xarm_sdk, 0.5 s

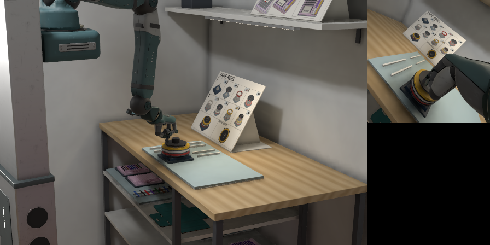R 515 158 87, 23 18 -96, 96 14 25, 0, tips 21 45 81, 18 44 123, 6 44 74. Camera -561 -1610 675, 53 81 -24, 84 -54 0
arm.set_servo_cartesian([515.2, 157.9, 86.8, 165.3, -7.8, 100.5])
arm.set_gripper_position(0)
arm.move_thumb(20.9, 44.7, 80.6)
arm.move_index(17.9, 44.0, 123.1)
arm.move_middle(5.7, 44.0, 74.2)

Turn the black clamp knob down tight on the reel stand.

arm.set_servo_cartesian([566.6, 153.3, 81.0, 165.7, -7.8, 98.4])
arm.move_thumb(21.7, 45.1, 81.4)
arm.move_index(17.2, 48.7, 124.5)
arm.move_middle(5.7, 44.0, 74.1)
